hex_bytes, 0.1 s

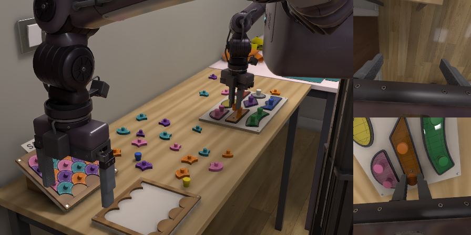R 215 539 1350, 0 100 0, 74 0 -67, 18. L -157 374 560, 0 100 0, 89 0 -46, 110. Base. Camera 609, 1 40 92, 100 -1 0

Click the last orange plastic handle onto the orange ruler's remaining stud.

7FD807802800800800FFF800800800800800800000800800800
